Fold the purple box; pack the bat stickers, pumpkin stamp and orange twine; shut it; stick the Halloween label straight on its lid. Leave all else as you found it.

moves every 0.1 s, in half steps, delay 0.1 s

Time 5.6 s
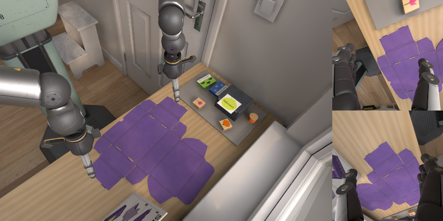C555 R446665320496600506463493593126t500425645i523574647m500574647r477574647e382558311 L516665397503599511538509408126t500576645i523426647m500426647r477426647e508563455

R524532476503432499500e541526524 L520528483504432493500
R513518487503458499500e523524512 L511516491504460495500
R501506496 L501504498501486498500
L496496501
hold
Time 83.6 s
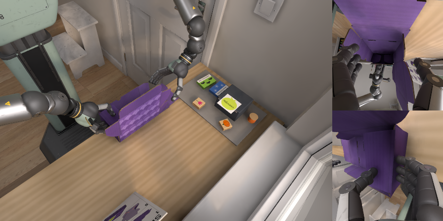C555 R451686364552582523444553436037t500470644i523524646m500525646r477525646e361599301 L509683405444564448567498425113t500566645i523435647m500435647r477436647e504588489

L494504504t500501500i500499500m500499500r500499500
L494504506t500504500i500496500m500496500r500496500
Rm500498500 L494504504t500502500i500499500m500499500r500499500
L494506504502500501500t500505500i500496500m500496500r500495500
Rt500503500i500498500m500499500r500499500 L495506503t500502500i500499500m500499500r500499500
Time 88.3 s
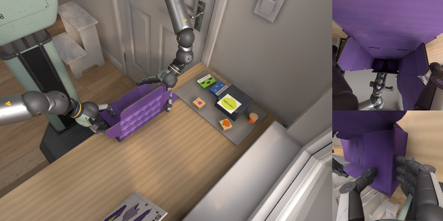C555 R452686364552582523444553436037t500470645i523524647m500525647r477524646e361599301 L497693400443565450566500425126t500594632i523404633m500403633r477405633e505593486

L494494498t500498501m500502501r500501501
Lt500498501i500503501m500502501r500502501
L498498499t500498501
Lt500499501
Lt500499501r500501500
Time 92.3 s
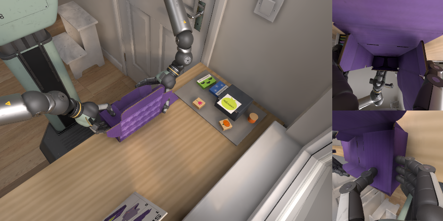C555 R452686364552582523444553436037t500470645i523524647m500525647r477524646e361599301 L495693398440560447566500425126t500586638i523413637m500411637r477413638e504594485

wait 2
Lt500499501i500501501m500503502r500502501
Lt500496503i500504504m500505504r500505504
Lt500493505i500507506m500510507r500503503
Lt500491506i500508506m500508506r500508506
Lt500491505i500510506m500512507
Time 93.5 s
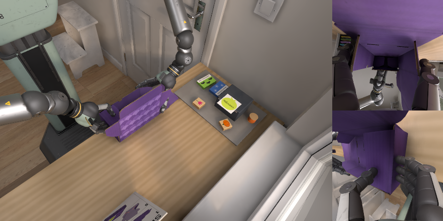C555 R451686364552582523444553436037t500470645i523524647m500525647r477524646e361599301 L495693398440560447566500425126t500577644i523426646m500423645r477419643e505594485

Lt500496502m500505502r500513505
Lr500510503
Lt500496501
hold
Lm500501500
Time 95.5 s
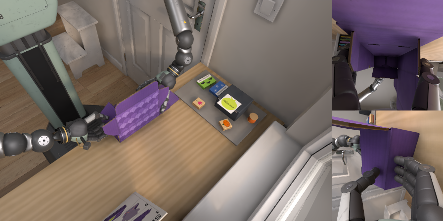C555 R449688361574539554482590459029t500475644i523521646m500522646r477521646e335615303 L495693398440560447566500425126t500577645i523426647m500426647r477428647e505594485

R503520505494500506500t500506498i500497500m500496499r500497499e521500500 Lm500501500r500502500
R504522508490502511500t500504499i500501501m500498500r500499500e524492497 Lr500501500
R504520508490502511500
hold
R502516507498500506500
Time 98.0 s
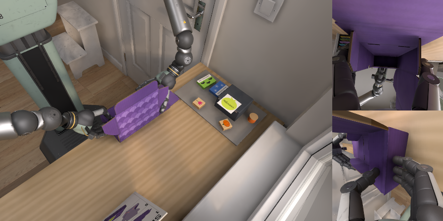C555 R451689363559574532452564440025t500475643i523519646m500519646r477518646e349605300 L495693398440560447566500425126t500576645i523426646m500426646r477425646e505594485

R506516513469510536500
R507520511469510536500
R507520511470508534500t500503500i500498500m500499500r500499500
R506516508474506527500t500504500i500500501
Ri500499500
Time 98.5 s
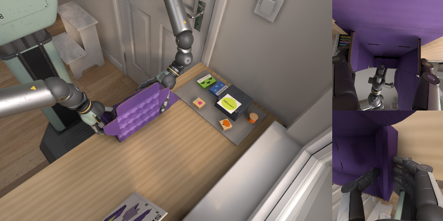C555 R452692364536593506433530433026t500476644i523519646m500519646r477519646e377597307 L495693398440560447566500425126t500576645i523426646m500426646r477426646e505594485

R501504503t500504499i500497499
Ri500497499
Rt500501500i500498500m500499500r500499500
Ri500499500
R501506503496502507500t500500501m500499500
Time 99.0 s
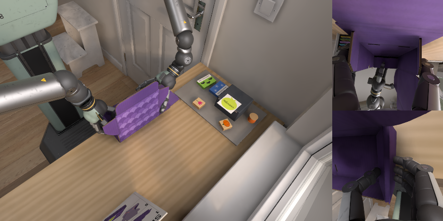C555 R452692364532595502431525432025t500477644i523519646m500519646r477519646e383596311 L495693398440560447566500425126t500576645i523426646m500426646r477426646e505594485

R503512505489504515500t500501500i500499500m500499500r500499500
R504514506483504520500t500500499i500501500m500501500r500501500
R504514506481504519500t500499500
R503510503485504514500t500502500i500498500m500498500r500498500
R498506499491504508500t500507499i500494499m500494499r500494499
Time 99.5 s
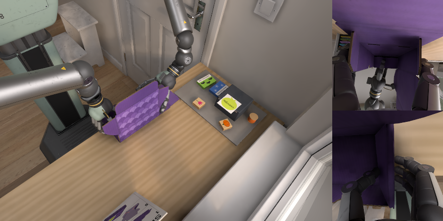C555 R453695365519598489426507433028t500475644i523522647m500522647r477521647e395595320 L495693398440560447566500425126t500576645i523426646m500426646r477426646e505594485

R495502496497502503500t500517495i500489497m500489497r500489497
R493502496497500503500t500526490i500484495m500484495r500484495
R495502496t500526487i500484494m500484494r500484494 Lt500497502
R496500499t500521489i500484494m500484494r500484494
R496498499499500502500t500515493i500485495m500485495r500485495
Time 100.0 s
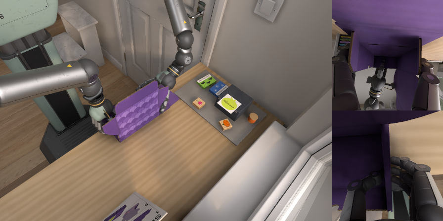C555 R452696363515598486425502433004t500491640i523513644m500513644r477512644e398595323 L495693398440560447566500425126t500576645i523426646m500426646r477426646e505594485

R494498498
R496498499498500499500t500513495i500487496m500488496r500488496
Rt500510496i500490496m500491496r500491496 Lm500500501r500501501
R498506499500500500500t500509497i500492497m500492497r500492497 Lt500498501
R498514499t500513494i500490496m500490496r500491496 Lt500498500
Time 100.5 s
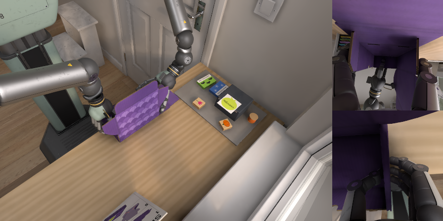C555 R451696363514598485425500433004t500489641i523511645m500511645r477510645e398595324 L495693398440560447566499425126t500575646i523426646m500425646r477425646e504594485

R498522499t500515493i500488495m500489495r500489495
R498528499t500518491i500487495m500487495r500488495
R498530499t500520489i500489496m500489496r500489496 Lm500502500
hold
Lm500502500
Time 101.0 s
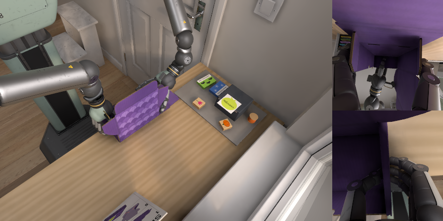C555 R451698363514598484425500433003t500489641i523511644m500510644r477510644e398596324 L495693398440560447566500425126t500576645i523426646m500426647r477426647e505594485

hold
Lt500497501
hold
Lr500502500
R496522499
R496526499
R496530499
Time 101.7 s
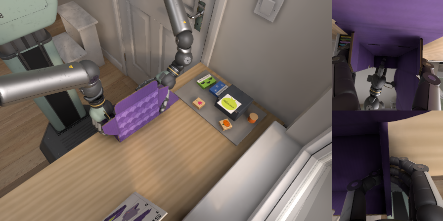C555 R452698363514598484425500433003t500490641i523511645m500511644r477510644e398596324 L495693398440560447566500425126t500576645i523426646m500427647r477427646e505594485

R496532499
R496532499 Lt500497502m500499500
hold
Lr500500501
hold
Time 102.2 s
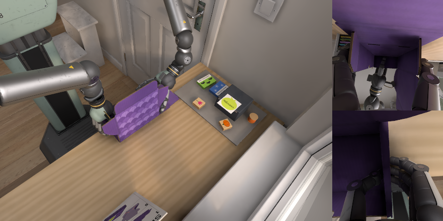C555 R452698363514598484425500433003t500490640i523511645m500511644r477511644e399596324 L495693398440560447566500425126t500576645i523426646m500425646r477427646e505594485

hold
Lm500501501
hold
hold
hold
Lm500502500
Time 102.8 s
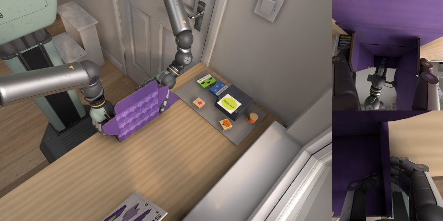C555 R452698363514598484426500433003t500490640i523511645m500511644r477511644e399596324 L495693398440560447566500425126t500576645i523426646m500425647r477426647e505594485

Lr500502500
R496522501 Lm500502500
R496514501
R497508501 Lt500497501
R497500501t500516492i500489496m500489496r500490497
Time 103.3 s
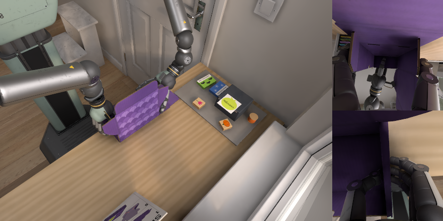C555 R452698363513598485425500433003t500490640i523512645m500511645r477511644e399596324 L495693398440560447566500425126t500576645i523426646m500427647r477426646e505594485

R497494501t500513494i500491497m500491497r500491497
R499488502t500509496i500494498m500494498r500494498
R501486504504500495500t500503498i500498499m500498499r500498499
R501486504507498492500t500501500i500500499m500500499r500499500 Lm500500501
R503488505508498490500t500500499r500500499 Lt500498500
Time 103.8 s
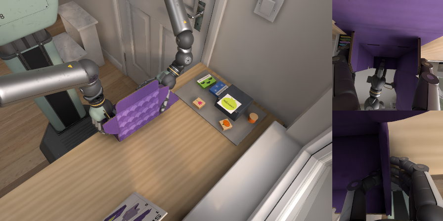C555 R452696363515598486425502433006t500489641i523513646m500512646r477512645e398595323 L495693398440560447566500425126t500575645i523426646m500427647r477426646e505594485

R504490506508498488500t500501499i500499499m500499499r500499499 Lr500502501
R503488505514496483500t500500499 Lm500501500
R501486504523492476500t500499499i500499499m500499499r500499499 Lt500498501
R499482502529490468500t500494500i500503499m500503499r500503499
R497480501533490462500t500495501i500501499m500502499r500501499e387518434 Lm500501500
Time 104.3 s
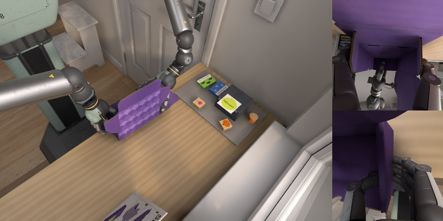C555 R452694364530596500430522431012t500487641i523517646m500517646r477516646e387596314 L495693398440560447566500425126t500576644i523426646m500426647r477426646e505594485

R493478502534490461500t500490502i500504499m500504499r500504500
R489478503533490462500t500489503i500503500m500504500r500504501
R484480503533490462500t500488503i500503500m500503500r500504501 Lr500503502
R482482503533490462500t500497501r500501500
R484488499534490461500t500510498i500496499m500497500r500496499 Lr500504502
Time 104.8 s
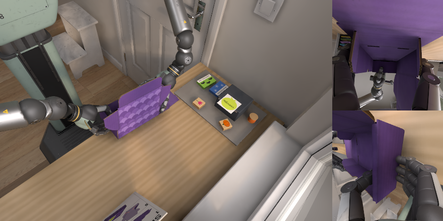C555 R450688365558576530451562439034t500473645i523525646m500525646r477524646e356602301 L495692398440560447566500425126t500575645i523426646m500426646r477424646e505594485

R485494495533490462500t500508499i500496500 Lr500505502
R487498494533490462500r500496500
R490500491531492464500 Lr500505502
R492508493521494473500 Lr500505502
R495514496511496485500t500505499i500494499m500497500r500497500 Lr500505502
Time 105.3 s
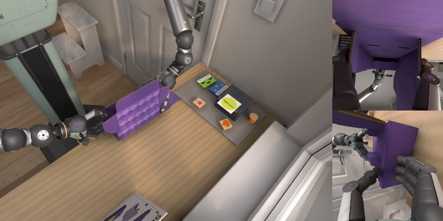C555 R447687364574542553480588458027t500478644i523525647m500523646r477522646e335613302 L495693398440560447566500425126t500576645i523426646m500426646r477425647e505594485

R498518499504498495500t500503499 Lr500505502
R499520504497500503500t500503499m500498500 Lt500497502
R501520504493502508500t500503499
R500522506492502512500t500505499m500499500
R498520506492502510500 Lm500499500
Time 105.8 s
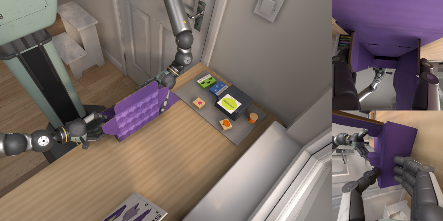C555 R447690363574541553482589458027t500475644i523520646m500520646r477519646e335616303 L495693398440560447566500425126t500576645i523426646m500426646r477427647e505594485

R498518506496500507500 Lm500499500r500503501
Rt500510498i500500501m500499500r500499500
Rt500512498i500500501 Lm500501500
Rt500513497i500499501m500498500r500498499 L499498502t500496501r500503500
L510492509r500502500
Rt500515496i500499500m500498499r500498499 L519488519
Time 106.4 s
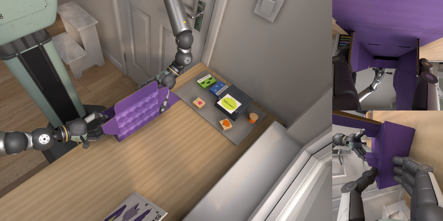C555 R447691363574543552479588456029t500472646i523518645m500519646r477518646e336616303 L495693398440560447566500425126t500576645i523426646m500426646r477427647e505594485

L524488523t500497501
Rt500517496i500498500m500497499r500498500 L525488525r500500501
L529484526t500501500r500498500
Rt500518494i500497499m500497499r500498499 L532480529501500498500t500502499
L538478538503500497500t500503499
